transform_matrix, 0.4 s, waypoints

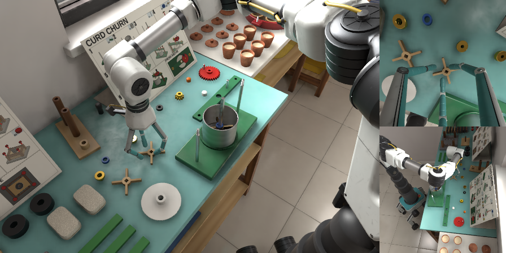R 418 -399 831, -1 0 -100, -78 -62 1, 38, tips 0 -26 199, 22 13 199, -22 12 200. Base. Camera 401 134 1556, -14 -63 -76, -98 22 0
matrix: 0.620 -0.785 -0.006 0.418 -0.785 -0.620 -0.002 -0.399 -0.002 0.005 -1.000 0.831; gripper: 0.038; thumb: 0.000 -0.026 0.199; index: 0.022 0.013 0.199; middle: -0.022 0.012 0.200
base: 0.000 0.000 0.000

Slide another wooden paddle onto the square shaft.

matrix: 0.620 -0.785 0.002 0.417 -0.785 -0.620 -0.003 -0.400 0.003 0.000 -1.000 0.811; index: 0.023 0.013 0.199
